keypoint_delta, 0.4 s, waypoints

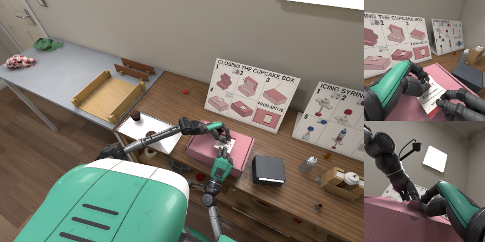R 123 799 437, 26 35 90, 32 -91 26, 0, tips 14 41 123, 23 50 125, 6 53 124, -10 43 56, -22 42 50. L 155 809 500, 57 73 -38, -67 15 -73, 3, tips 16 -38 124, 23 -56 125, 7 -56 124, -10 -40 66, -22 -39 60. Base. Camera 913, -5 79 61, 100 7 0

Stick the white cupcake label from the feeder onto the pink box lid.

R502496502499500500499500500t500498500i500501500m500501500r500500500l500500500 L500509500501501502495503495t500490497i499505499m499503499r500500497l501500497 B500500500
